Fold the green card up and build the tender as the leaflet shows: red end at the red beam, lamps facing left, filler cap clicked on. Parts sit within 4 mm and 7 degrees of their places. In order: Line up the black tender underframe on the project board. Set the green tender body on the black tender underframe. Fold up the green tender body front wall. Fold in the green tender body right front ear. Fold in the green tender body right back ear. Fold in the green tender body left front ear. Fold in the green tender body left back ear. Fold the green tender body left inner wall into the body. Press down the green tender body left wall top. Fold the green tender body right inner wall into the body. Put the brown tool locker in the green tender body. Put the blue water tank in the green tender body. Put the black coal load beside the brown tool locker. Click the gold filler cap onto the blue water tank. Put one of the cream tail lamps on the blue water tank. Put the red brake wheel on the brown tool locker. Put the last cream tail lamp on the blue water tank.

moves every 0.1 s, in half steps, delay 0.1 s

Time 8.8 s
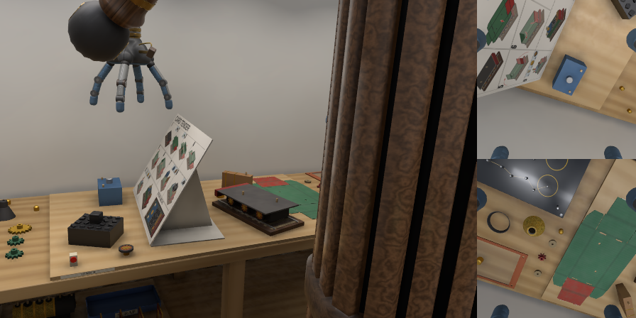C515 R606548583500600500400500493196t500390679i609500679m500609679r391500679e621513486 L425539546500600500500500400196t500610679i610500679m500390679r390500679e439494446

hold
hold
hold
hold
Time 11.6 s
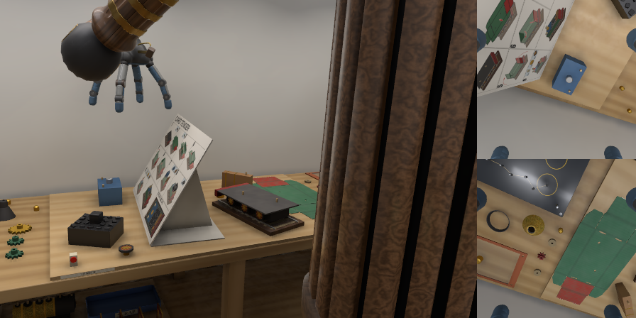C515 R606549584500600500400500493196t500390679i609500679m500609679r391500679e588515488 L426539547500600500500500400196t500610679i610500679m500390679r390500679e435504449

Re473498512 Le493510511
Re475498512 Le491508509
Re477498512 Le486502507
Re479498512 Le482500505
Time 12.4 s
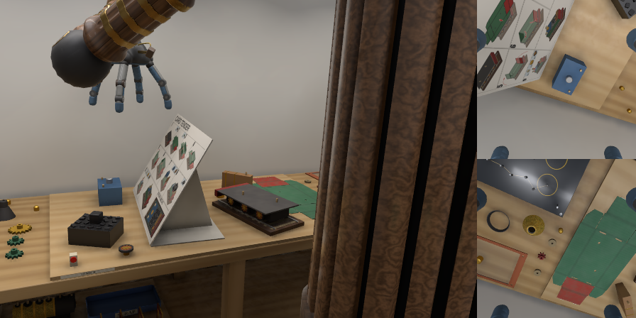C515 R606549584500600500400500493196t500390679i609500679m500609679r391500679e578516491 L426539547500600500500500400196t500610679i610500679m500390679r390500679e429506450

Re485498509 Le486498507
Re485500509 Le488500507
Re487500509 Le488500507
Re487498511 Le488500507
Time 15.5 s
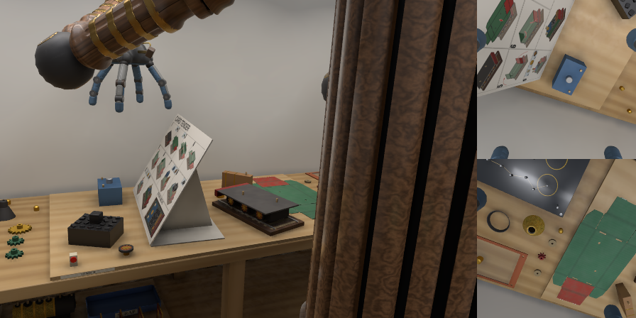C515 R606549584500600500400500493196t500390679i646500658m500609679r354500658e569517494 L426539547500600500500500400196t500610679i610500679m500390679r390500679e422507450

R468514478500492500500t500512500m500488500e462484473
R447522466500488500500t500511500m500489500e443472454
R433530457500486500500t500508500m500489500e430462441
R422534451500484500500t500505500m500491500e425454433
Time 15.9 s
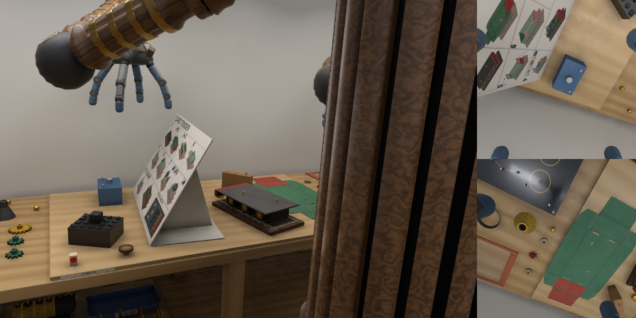C515 R597553579500600500401500486173t500404679i646500658m500596679r354500658e557512484 L426539547500600500500500400196t500610679i610500679m500390679r390500679e422507450

R420536450500484500500t500505500m500496500e431452431
R420536450500482498500m500501500e451476431 L504498498
R422536449500482498500t500504501i498500502m500487501r502500502e471506432
R422538449500484500500t500498500i500500499m500499500r500500499e483520435
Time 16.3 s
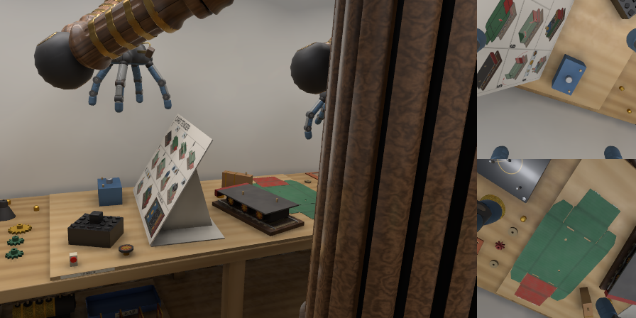C515 R579562568500600500404500473162t500410679i646500658m500591679r354500658e546507468 L426539547500600500500500400196t500610679i610500679m500390679r390500679e422508450

R422536451500484500500t500501500e487520437
R420536452500482500500t500514500i498500501m500485500r502500502e490518441
R420536450500482502500t500502499i503500497m500502499r497500497e492516442
R420536450500482502500t500505500i504500497m500492500r497500497e494514446
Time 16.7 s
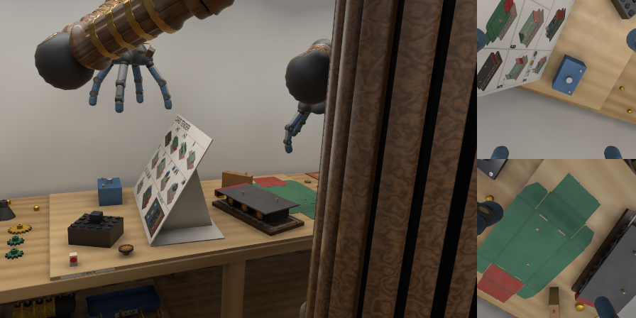C515 R561570558501600500408501461144t500417680i640500663m500581680r358500662e543512453 L426539547500600500500500400196t500610679i610500679m500390679r390500679e422508450

R420536450498482502500t500493499m500510499r495500496e496512450
R422538449498484500500i505500496e499510452
R422538451500484500500e499508454
R420536452500482502500r499500498e501508458
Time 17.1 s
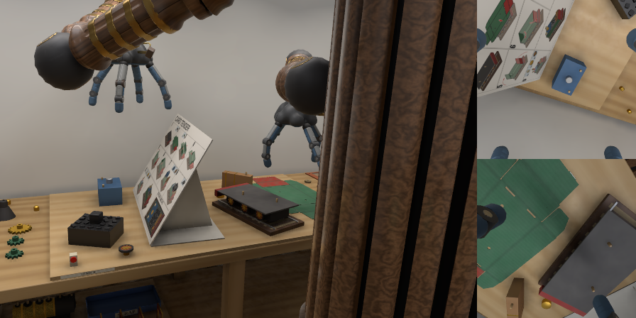C515 R543579547501600500414501449156t500412679i645500658m500587679r355500658e543515441 L426539547500600500500500400196t500610679i610500679m500390679r390500679e422508450

R422536449500482502500i501500499e501508462
R428534453500484502500i502500498e502508468
R439534460500486502500r499500500e502508478
R462536475r500500501e505508490
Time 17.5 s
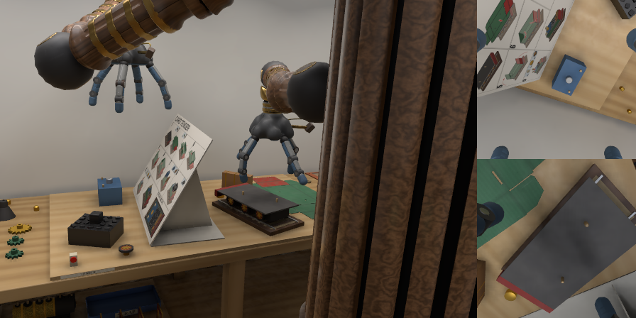C515 R526587537500600500421500438158t500411679i644500659m500589679r355500657e543517433 L426539547500600500500500400196t500610679i610500679m500390679r390500679e422508451

R485538487i503500497r500500501e508512501
R500524496500498502500e504508506
hold
hold
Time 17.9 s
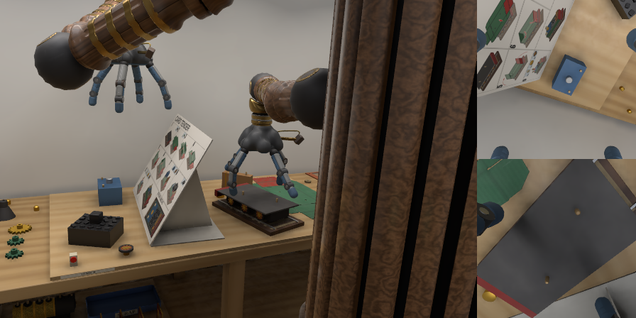C515 R523593535500600500423500436158t500411679i644500660m500589679r355500658e544518432 L426539547500600500500500400196t500610679i610500679m500390679r390500679e422508451

Rr499500499
hold
hold
Rr498500498
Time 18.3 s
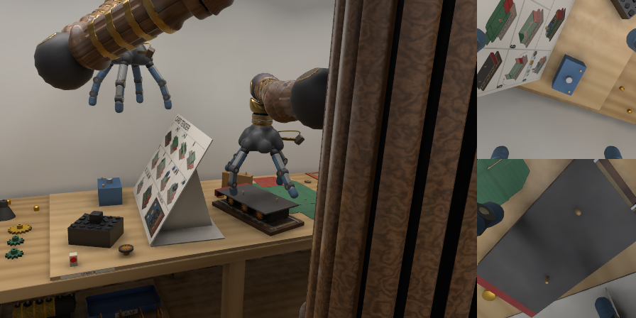C515 R522593535500600500423500436158t500411679i644500660m500589679r356500659e544518432 L426539547500600500500500400196t500610679i610500679m500390679r390500679e422508451

R506496498
hold
hold
hold
R500512500
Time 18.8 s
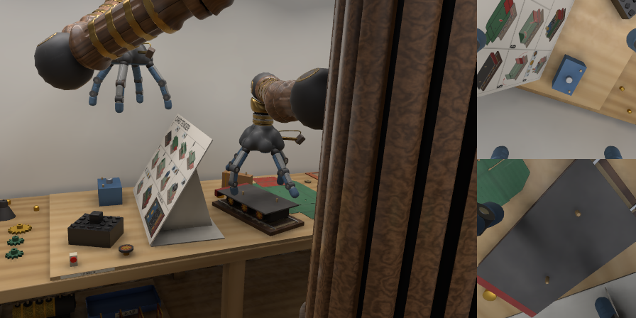C515 R523593535499600500423500436158t500411679i644500660m500589679r356500659e544518432 L426539547500600500500500400196t500610679i610500679m500390679r390500679e422508451

R498526502500500498500
R498534502
R498536500t500503500i502500498m500497500r498500498
R502534498t500504500m500495500
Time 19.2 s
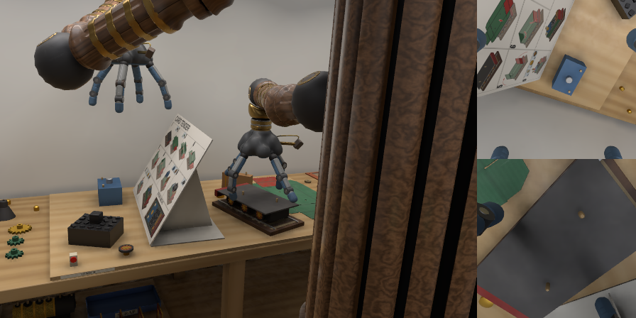C515 R522599535501600500423500436158t500411679i644500660m500589679r356500659e546521434 L426539547500600500500500400196t500610679i610500679m500390679r390500679e422508451

R504530498t500515501i499500500m500479501r501500501
R504524498t500503500i503500497m500497500r498500498e503502508
R502522498t500510500i502500498m500484500r499500499
Rt500495499i505500496m500508499r497500497
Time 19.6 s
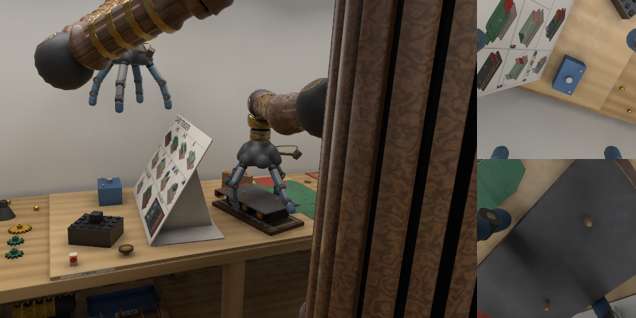C515 R522606535501600500423500436137t500421679i641500662m500577679r357500661e547523435 L426539547500600500500500400196t500610679i610500679m500390679r390500679e422508450

Rt500496500i505500496r496500496
R502498498
Rt500503500i503500497m500496500r496500497
Rt500508500m500495500
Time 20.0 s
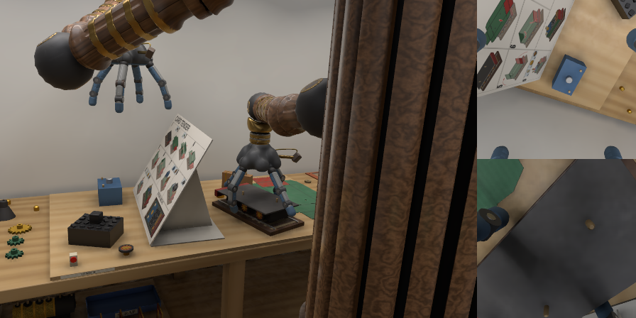C515 R522607535501600500423500436146t500417679i645500659m500583679r357500661e547523435 L426539547500600500500500400196t500610679i610500679m500390679r390500679e422508450

Rt500507500i501500499
Rm500495500
Rt500500499m500495500
Rt500499500m500495500
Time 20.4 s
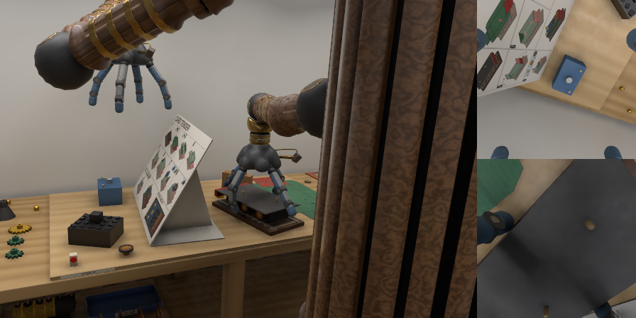C515 R522607535500600500423500436131t500424679i646500658m500575679r354500658e547523435 L426539547500600500500500400196t500610679i610500679m500390679r390500679e422508451

Rt500503500m500495500
Rt500505500m500495500
Rt500505500m500495500
Rt500505500m500495500
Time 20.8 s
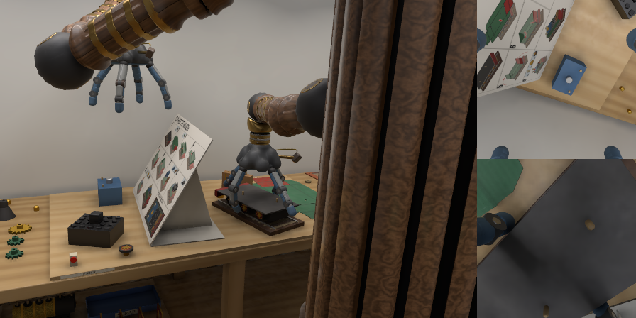C515 R522607535500600500423500436123t500428679i646500658m500570679r354500657e547523435 L426539547500600500500500400196t500610679i610500679m500390679r390500679e422508451

Rt500505500m500495500
Rt500499500m500495500
Rt500499500m500495500
R502498498m500495500
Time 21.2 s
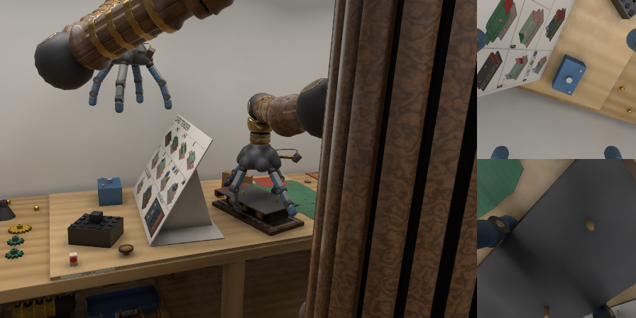C515 R522607535500600500423500436115t500429679i646500658m500563679r354500657e547523435 L426539547500600500500500400196t500610679i610500679m500390679r390500679e422508451

Rm500495500
Rm500495500
Rt500507499i499500501m500491498r501500501
Rt500521497i494500505m500473493r506500505
Rt500533492i493500506m500458484r507500506
Rt500534491i492500506m500455482r508500506
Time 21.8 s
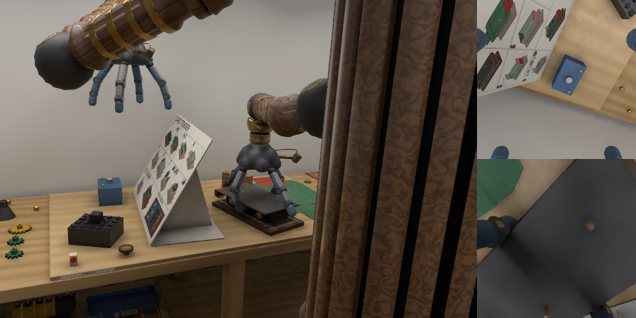C515 R522607535501600500423501436102t500435678i642500661m500556677r358500661e548523435 L426539547500600500500500400196t500610679i610500679m500390679r390500679e422508451

Rt500535490i492500506m500454481r508500506
Ri492500506m500455483r508500506
Rt500533491i492500505r508500506
Ri492500505
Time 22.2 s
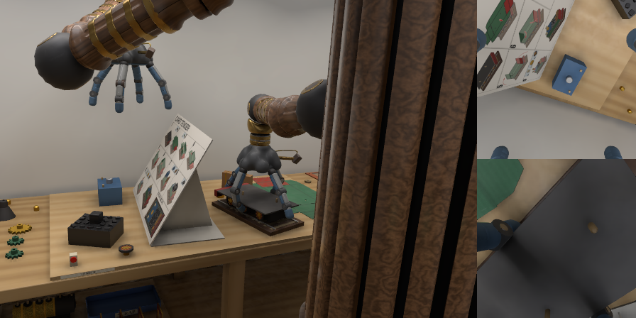C515 R522608536500600500423500436100t500437677i634500667m501556677r361500664e548523434 L426539547500600500500500400196t500610679i610500679m500390679r390500679e422508450

Ri492500505
R502488498i492500505r508499506
R502474498i491500505m498455483
R502458496
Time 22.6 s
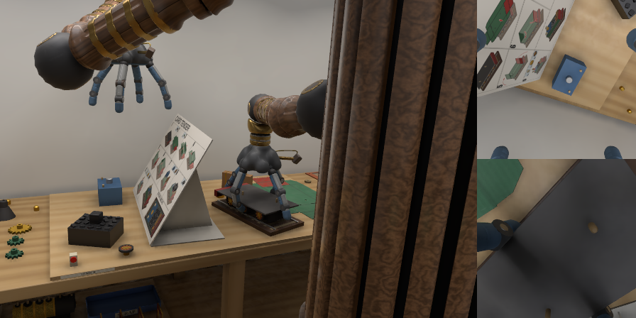C515 R522607535501600500423501436100t500436677i626500672m501556677r362501664e548523434 L426539547500600500500500400196t500610679i610500679m500390679r390500679e422508450

R501448488m499454482
R502440478
R506462470i492500504m500454482r508500506e494492478
R506490470e499500482
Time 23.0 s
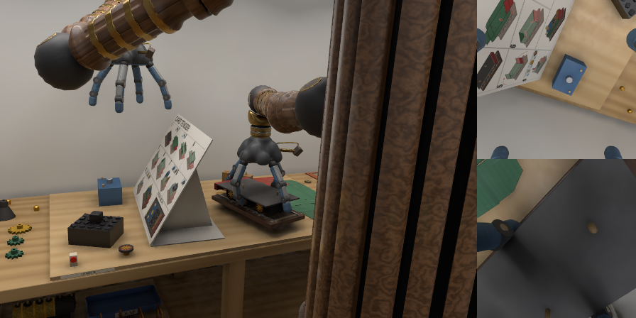C515 R522599533500600500423500436100t500436678i625500672m500556677r361500664e547522429 L426539547500600500500500400196t500610679i610500679m500390679r390500679e422508450

R505514480e504506494
R502516494e502504506
R502512500e503502510
R502504500e501500508
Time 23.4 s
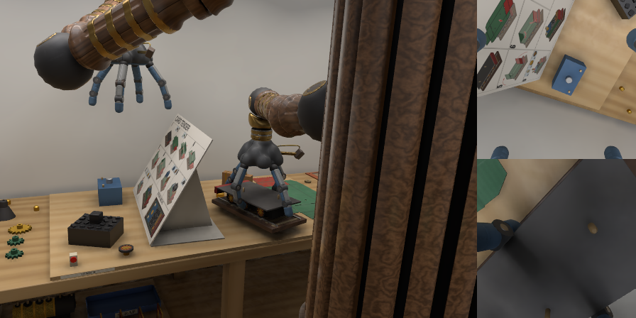C515 R523604529501600500423500436100t500436678i625501673m500556677r361501664e548524428 L426539547500600500500500400196t500610679i610500679m500390679r390500679e422508451

R502502498e500500506
R502502496e500500506
Re498498506
hold
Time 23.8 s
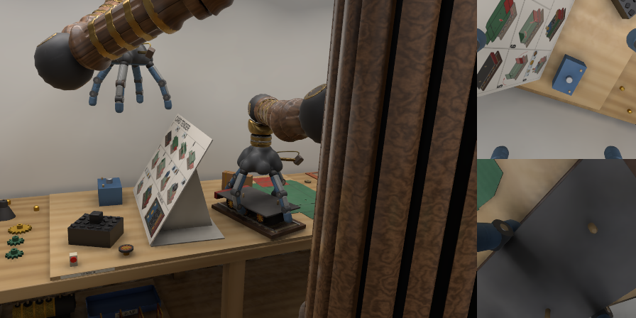C515 R523607529501600500423501436100t500437678i625501673m500556677r361501663e549525428 L426539547500600500500500400196t500610679i610500679m500390679r390500679e422508450

hold
hold
R502500498t500517497i496500502m500475494r504500503
Rt500499500i500500501m500499501r500499500
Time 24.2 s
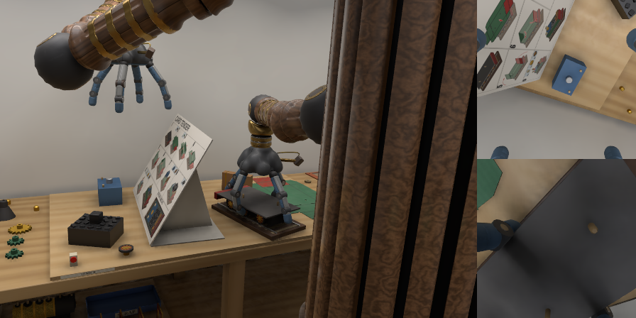C515 R523608529500600501423501436100t500437678i625501672m500556677r361501663e549525428 L426539547500600500500500400196t500610679i610500679m500390679r390500679e422508451

Ri499500500m500500501r501500500
Rt500499500m500501500r501500501
Rt500499500i499500500
Rt500498500i499500501m500500499
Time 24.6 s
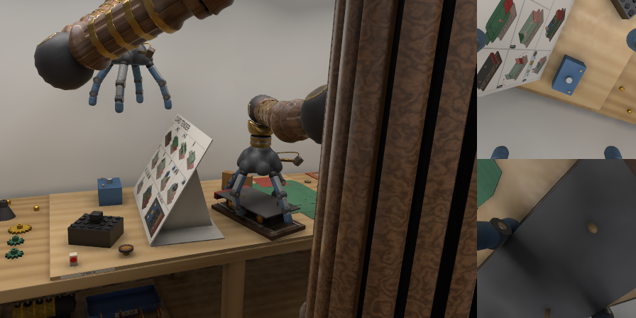C515 R523608529501600500423501436107t500434678i625500672m500560678r359500662e549525429 L426539547500600500500500400196t500610679i610500679m500390679r390500679e422508451

Rt500492500i508500495m500510500r499500499
Rt500485501i511500493m500519500r501500500
Rt500483501i516500488m500527500r500499500
R504500498t500485500i512500491m500520500r499499499
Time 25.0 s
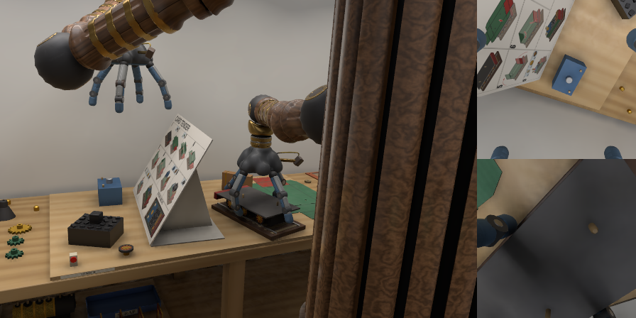C515 R523607529500600501423500436131t500422678i634500667m500573678r359501662e549525428 L426539547500600500500500400196t500610679i610500679m500390679r390500679e422508451

Rt500492500i509500493m500510500r497499497
Rt500498500
hold
Rt500502500i501500499r496499496
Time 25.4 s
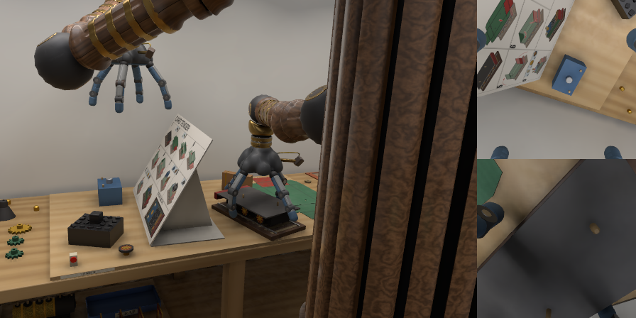C515 R523608529500600500423500436154t500413679i646500657m500587678r358500661e549525428 L426539547500600500500500400196t500610679i610500679m500390679r390500679e422508451

hold
Rr495500495
Rr495500494
Rr494500494
Rr494500493
Rr494500493
Rr495500493
Rr495500493 Li502500499r498500499
Rr492500491 Li512500495r488500495
Rr496500496 Li521500490r479500490
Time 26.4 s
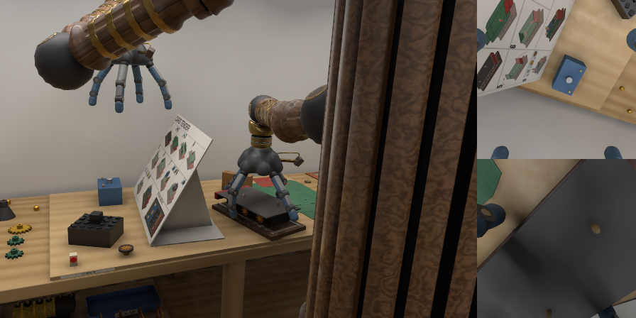C515 R523608529500600500423500436154t500413679i646500657m500587678r357500660e549525429 L426539547500600500500500400196t500610679i613500678m500390679r387500678e422508451

Rr497500497 Li525500486r475500486
Rr498500498 Li520500487r480500487
Li515500490r485500490
Rr497500497 Li509500493r491500493
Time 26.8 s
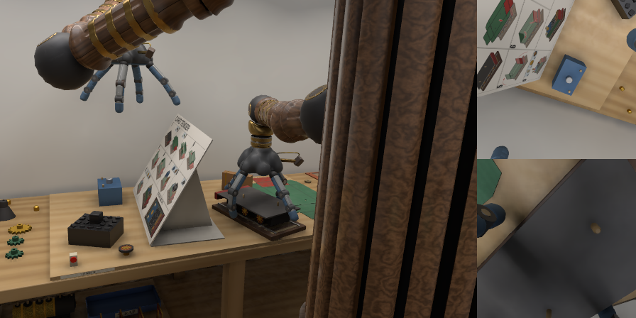C515 R523608529500600500423500436154t500413679i646500657m500587678r357500660e549525429 L426539547500600500500500400196t500610679i640500663m500390679r360500663e422508451

Li506500495r494500495
hold
R502486498e492488503 Li505500496r495500496
R502464498r496500496e488482499
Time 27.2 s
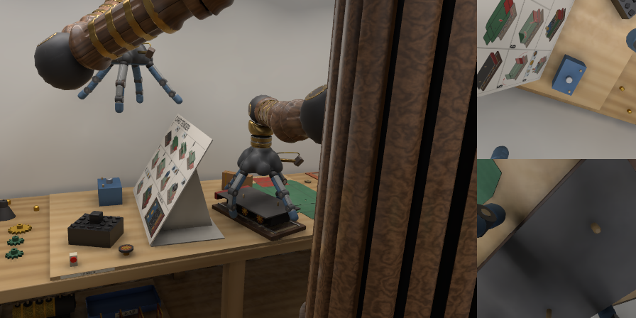C515 R523606529500600500423500436154t500413679i646500657m500587678r358500661e548524429 L426539547500600500500500400196t500610679i643500660m500390679r357500660e422508451

R502450498r496500497e486480499
R502448498r497500497e486480501
R502458498r496500496
R502478498r498500498
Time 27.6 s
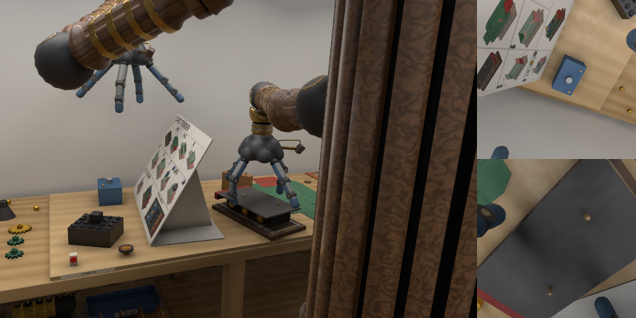C515 R523596529500600500423500436154t500413679i646500657m500587678r355500658e546521427 L426539547500600500500500400196t500610679i646500657m500390679r354500657e422508451

hold
hold
hold
Rt500506503i495500504m500497502r505500505
Rt500532508i478501517m500485507r529501521
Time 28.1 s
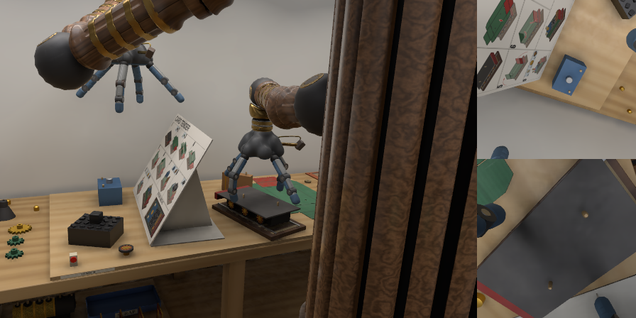C515 R523596529500600500423500436154t500414679i646500657m500587678r354500657e546520427 L426539547500600500500500400196t500610679i646500657m500390679r354500657e422508451

Rt500562506i429503533m499465511r571503533
Rt500584492i403504529m499452509r595503528
Rt500583474i410504515m499459505r581503515
Rt500556474r549501500
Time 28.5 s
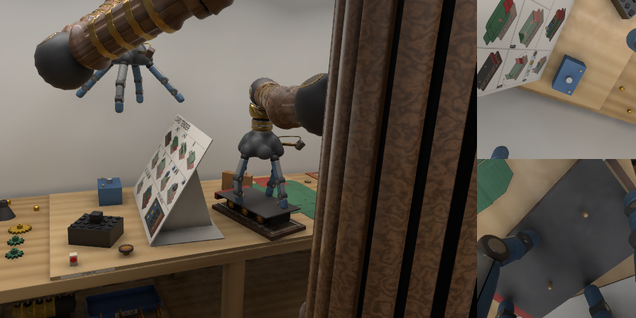C515 R523596529500600500423500436027t500501677i559504692m499547691r445503693e546520427 L426539547500600500500500400196t500610679i646500657m500390679r354500657e422508451

Rt500529481i473501497m500486499r520501498
Rt500508494m500494498r510500497
Rt500495504i485498488m500487490r511499491
Rt500489508i494496471m500492470r509498471
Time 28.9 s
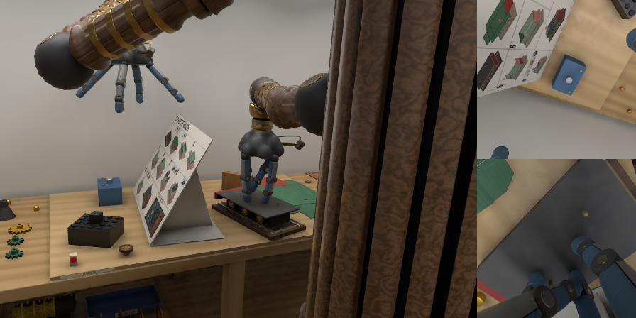C515 R523596529500600500423500436000t500526662i532505689m499535690r465503690e546521427 L426539547500600500500500400196t500610679i646500657m500390679r354500657e422508451

Rt500482512i503495451m501500451r501497451
Rt500476515i512497458m501504454r496498451
Rt500477515m501499463r489499471
Rt500488507i507500493m500503488
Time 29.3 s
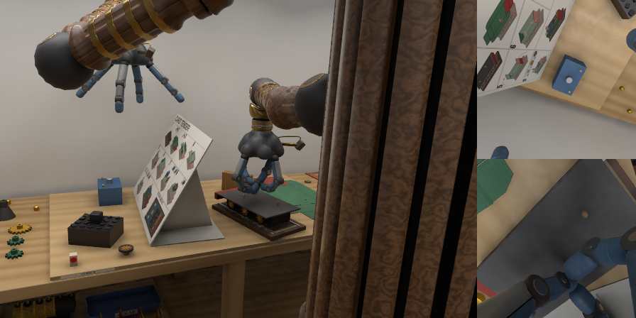C515 R523596529500600500423500436005t500507675i529500639m500531642r473500638e546521427 L426539547500600500500500400196t500610679i646500657m500390679r354500657e422508451

Ri504500496m500503496r494500497
Ri502500496m500501497
R508496505500508500500 L512496501500502500500t500494500m500506500e496492502
R515494517498522502500i501500498 L530496506500506500500t500489500m500511500e490478505
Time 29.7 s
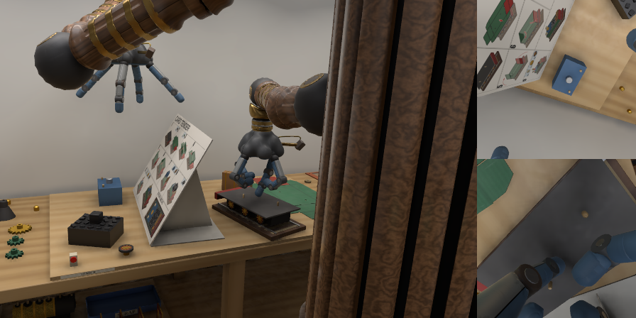C515 R523596530501600500422500438014t500500678i534500633m500534633r466500632e545520428 L427539547500600500499500400196t500608679i646500657m500392679r354500657e422507451

R522492525496530504500 L545498511500510500500t500488500m500512500e486468505
R526490528494534504500 L551498512500512500500t500491500m500511500e487466509
R526488530494536504500 L553498512500512500500t500494500m500511500e489466511
R528488530494536504500 L553496510502512498500t500495500m500511500e489464511
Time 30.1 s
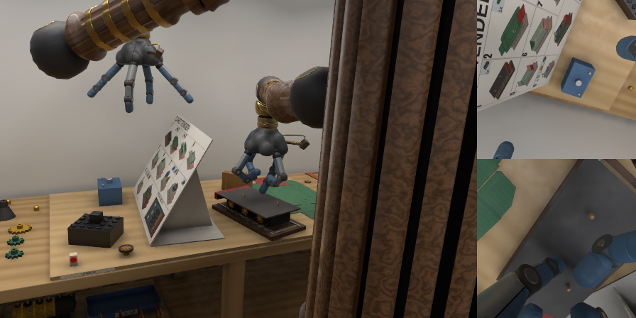C515 R527595535497600497410496456014t500500678i534500632m500534632r466500632e543516435 L436539550500600500492500400171t500596679i646500657m500405679r354500657e419500453

R526488528496536502500 L553496510502512498500t500495500m500511500e489462513
R526490528496536502500 L553496510500512498500t500493500m500511500e491462519
R526490528494534504500 L553496510500512498500t500492500m500511500e493462521
R526490530494534504500 L553498512502512498500t500492500m500512500e493458521
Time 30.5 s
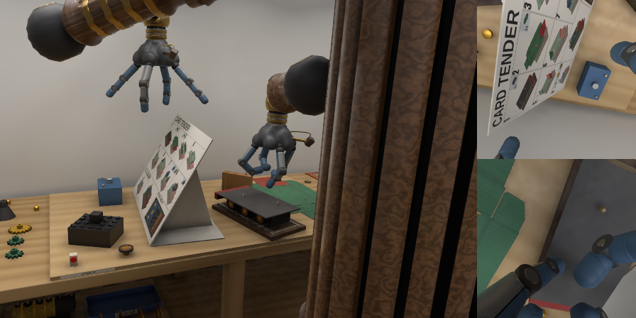C515 R532593542494600494402493483014t500500678i534500632m500534632r466500632e541511443 L447539553500600500483500401150t500588679i646500657m500419679r354500657e417491456

R526490530494536504500 L553498512502512498500t500492500m500512500e496456524
R526490528494536504500 L553496512500512498500t500492500m500512500e498458526
R526490528496536502500 L553496512500512498500t500492500m500512500e502464530
R526490528496534502500 L553498510502512498500t500492500m500512500
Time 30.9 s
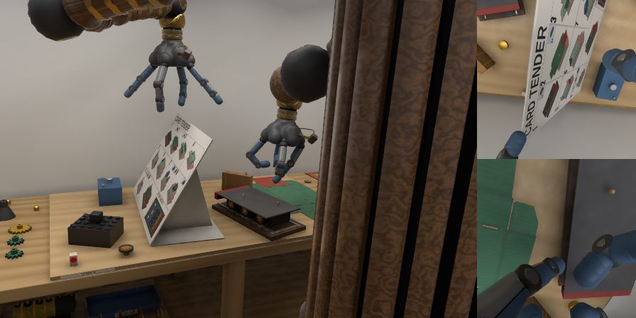C515 R538591549488599492401489511014t500500678i534500632m500534632r466500632e540507452 L458539556501600500474500403126t500578679i646500657m500433679r354500657e417481462

R526490530494534502500 L553496510502512500500t500492500m500512500
R528492530492536503500 L553498510500512500500t500490500m500512500
R526494528492536503500 L553498512500512498500t500489500m500513500
R526494528494534502500e505478548 L555498512500512498500t500488499m500513495
